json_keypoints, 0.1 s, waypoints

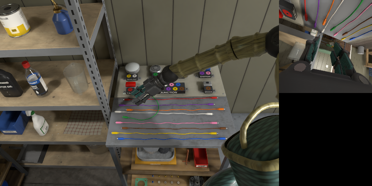R 723 234 956, 6 78 -62, -100 7 -1, 45. Base. Camera -71 274 1845, 68 -5 -73, -17 -98 -9
{"arm": {"points": [715.4, 139.6, 1029.8, 755.7, 231.2, 956.0, 690.4, 236.0, 955.4]}, "base": [0.0, 0.0, 0.000]}

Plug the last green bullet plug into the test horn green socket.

{"arm": {"points": [670.7, 147.4, 978.5, 736.9, 241.5, 931.1, 674.8, 262.0, 930.2]}, "base": [0.5, 0.0, -0.001]}
